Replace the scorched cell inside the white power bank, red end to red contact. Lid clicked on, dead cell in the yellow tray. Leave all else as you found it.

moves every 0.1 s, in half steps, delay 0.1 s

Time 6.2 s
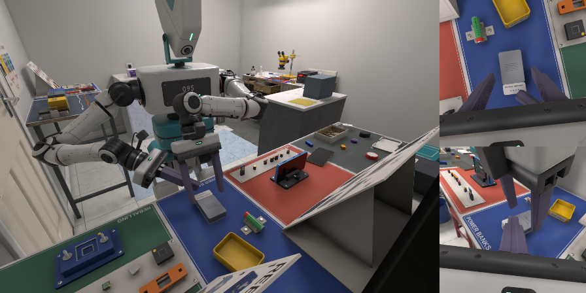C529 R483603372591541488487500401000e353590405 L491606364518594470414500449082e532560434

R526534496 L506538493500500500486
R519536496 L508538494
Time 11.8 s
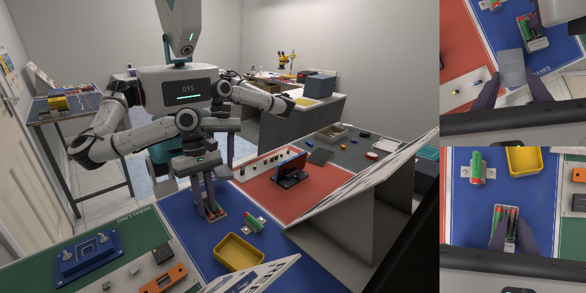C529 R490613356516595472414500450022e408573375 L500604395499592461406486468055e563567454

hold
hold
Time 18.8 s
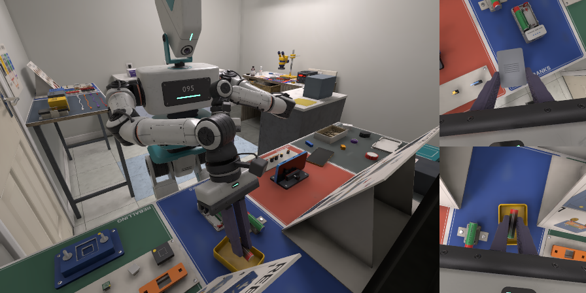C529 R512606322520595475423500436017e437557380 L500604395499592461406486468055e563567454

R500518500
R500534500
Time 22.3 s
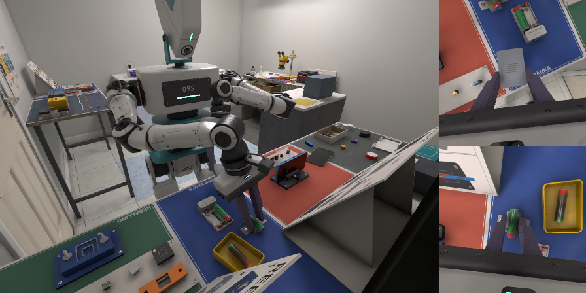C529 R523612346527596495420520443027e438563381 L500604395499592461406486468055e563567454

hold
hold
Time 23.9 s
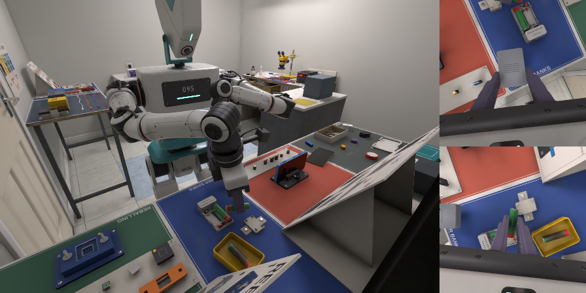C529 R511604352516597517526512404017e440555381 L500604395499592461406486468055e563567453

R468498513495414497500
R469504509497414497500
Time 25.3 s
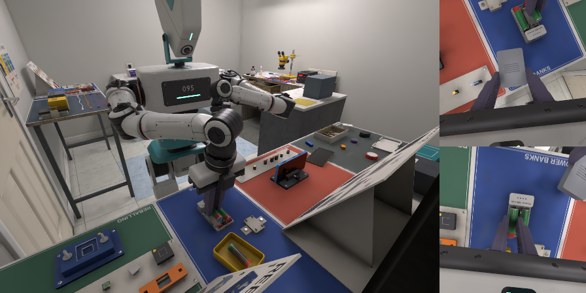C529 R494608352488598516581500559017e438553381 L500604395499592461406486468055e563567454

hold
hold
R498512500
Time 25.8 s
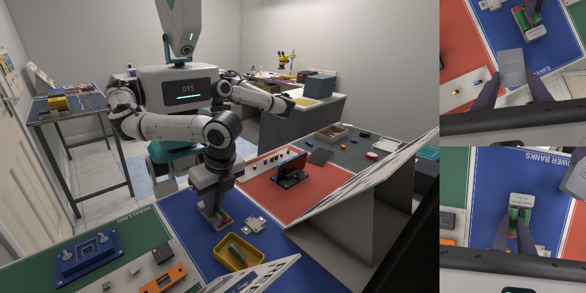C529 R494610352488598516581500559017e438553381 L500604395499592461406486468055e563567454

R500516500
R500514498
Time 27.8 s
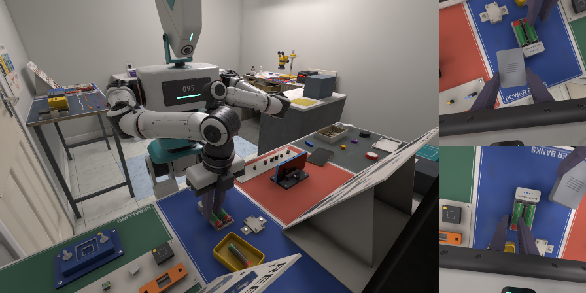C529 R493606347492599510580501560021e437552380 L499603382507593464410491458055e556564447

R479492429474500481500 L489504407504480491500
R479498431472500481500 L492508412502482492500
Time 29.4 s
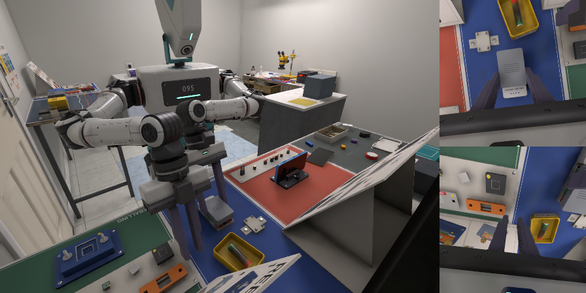C529 R485604319517595473580502559021e408555373 L496610356521594472419500441055e529557433

L502518500
L500516500
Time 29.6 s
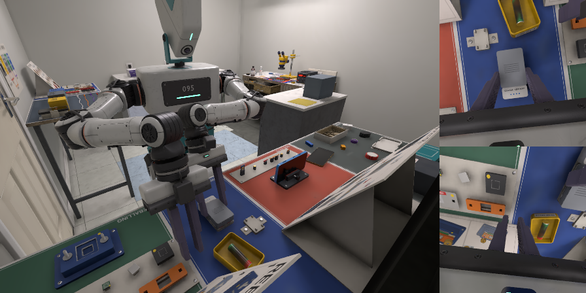C529 R485604319517595473580502559021e408555373 L496612357520594471419499441055e530559433

L500518500
L500520500
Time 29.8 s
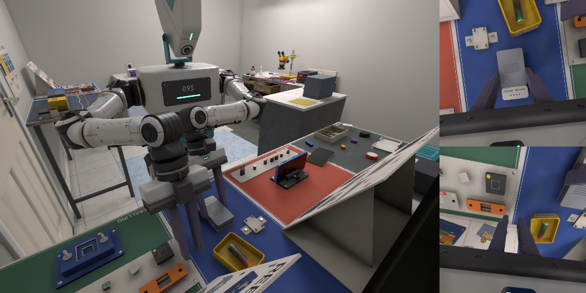C529 R485604319517595473580502559021e408555373 L496613357520594471419500441055e530560433

L500528500
L500528500
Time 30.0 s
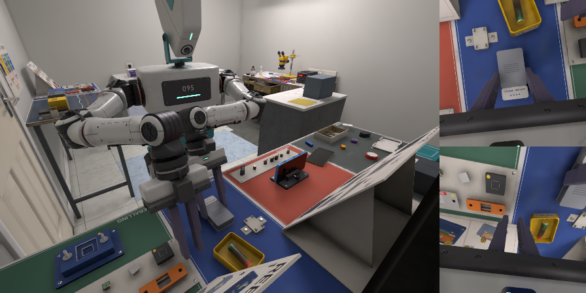C529 R485604319517595472580503559021e408555373 L496614357521593471419500441055e530560433

hold
L500528500
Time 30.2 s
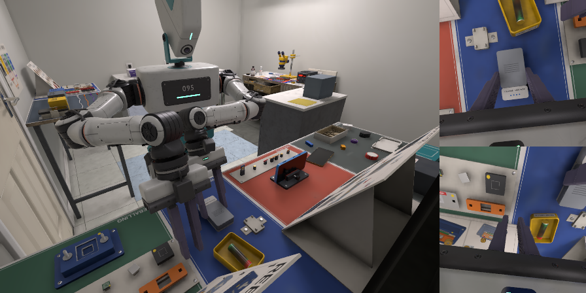C529 R485604319517595472580503559021e408555373 L496614357521593471419500441055e530560433

hold
L500526500
L500514500
L500504500501500502517
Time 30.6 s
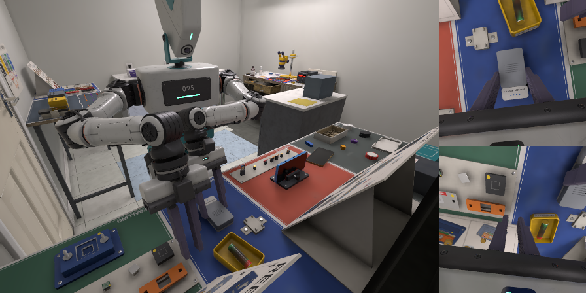C529 R485604319517595472580503559021e408556373 L496614357521593471419500441055e530560433

L500502500
hold
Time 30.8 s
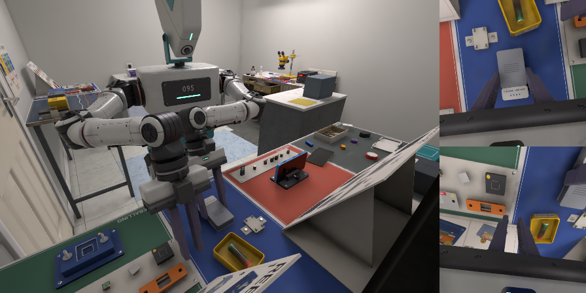C529 R485604319517595473580502559021e408556373 L496614357521593471419500441055e530560433

hold
hold
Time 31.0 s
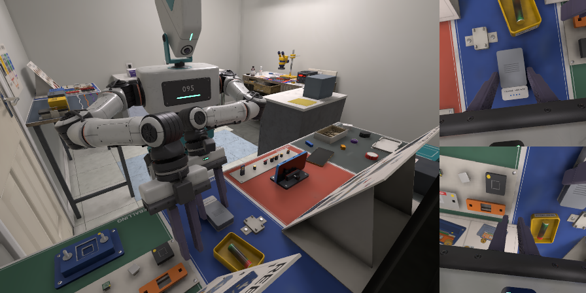C529 R485604319517595473580502559021e408556373 L496614357521594471419500441072e530560433

hold
L500496502
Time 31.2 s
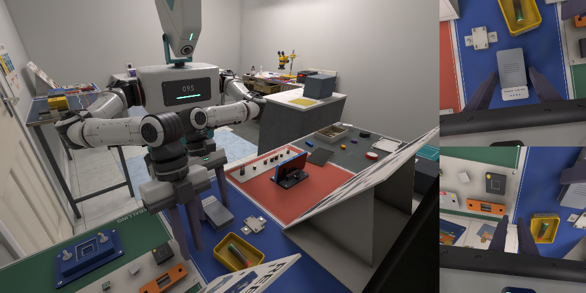C529 R485604319517595473580502559021e408555373 L496614357520594471419500441072e530560433

L497476505
L494454509
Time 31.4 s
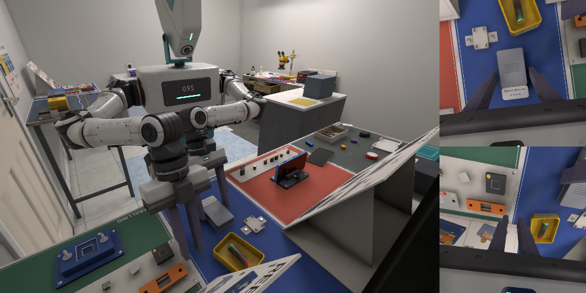C529 R485604319517595473580502559021e408555373 L496613357520594472419500441072e530560433

L489432512
L488420516
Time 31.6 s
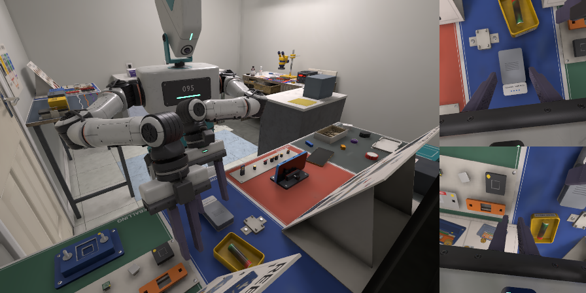C529 R485604319517595473580502559021e408555373 L495604358520594471419499441072e530555433

L488422518e496450499
L491432514e498438501
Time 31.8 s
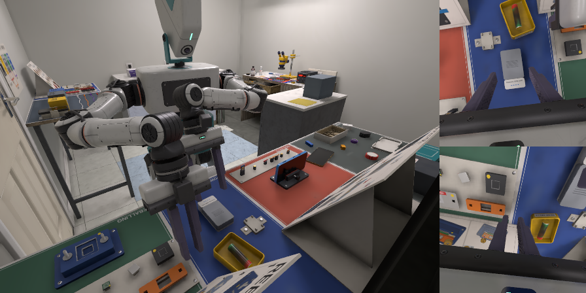C529 R485604319517595473580502559021e408555373 L494597360520594471419499441072e530553433

L493450511e499442504
L496466507
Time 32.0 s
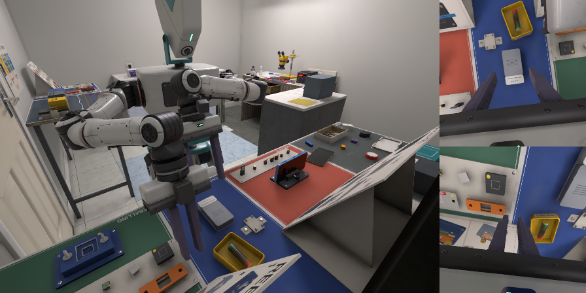C529 R485604319517595473580502559021e408556373 L493590361520594471419499441072e530546433

L497486503
hold
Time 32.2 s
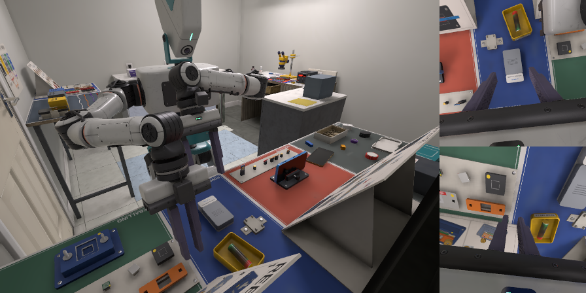C529 R485604319517595473580502559021e408556373 L492587362520594471419499441072e530542433

L500500500
hold
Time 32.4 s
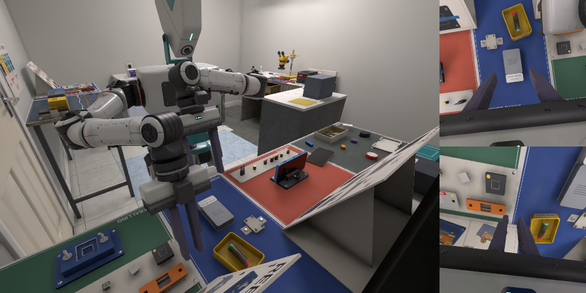C529 R485604319517595473580502559021e408556373 L492587362520594471419499441072e530542433

hold
hold
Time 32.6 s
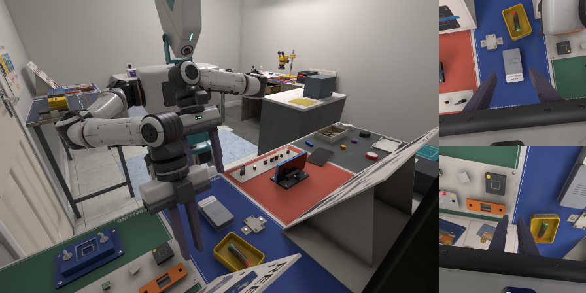C529 R485604319517595473580502559021e408556373 L492587362520594471419499441072e530542433

hold
hold
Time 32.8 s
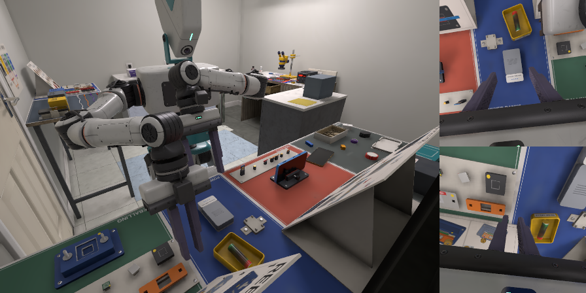C529 R485604319517595473580502559021e408556373 L492587362520594471419499441072e530542433

hold
hold
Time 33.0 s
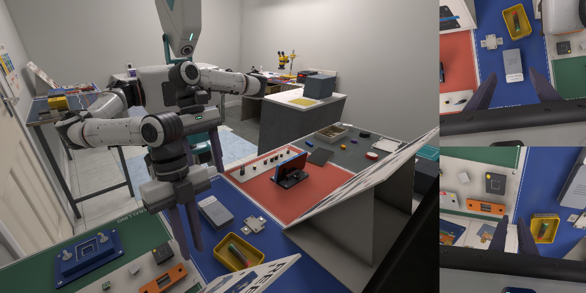C529 R485604319517595473580502559021e408556373 L492587362520594471419499441072e530542433

done
